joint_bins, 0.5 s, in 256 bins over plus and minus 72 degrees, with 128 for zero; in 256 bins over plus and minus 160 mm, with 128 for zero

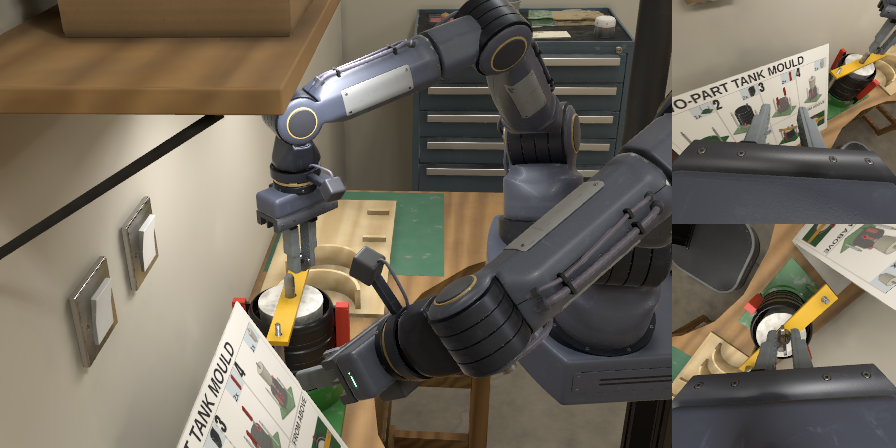R joints -61 63 -50 64 26 78 71, 491 103 1067, 0 0 -100, 77 64 0, 16. L joints 81 22 45 86 28 63 81, 469 446 1128, 61 -55 -57, -67 -74 0, 34. Torso joints 573. Base. Camera 470 1160 1662, -3 -89 -45, -100 5 -3

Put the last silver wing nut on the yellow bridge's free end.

140 148 132 87 132 143 148 0 128 128 128 128 128 128 128 79 128 128 128 128
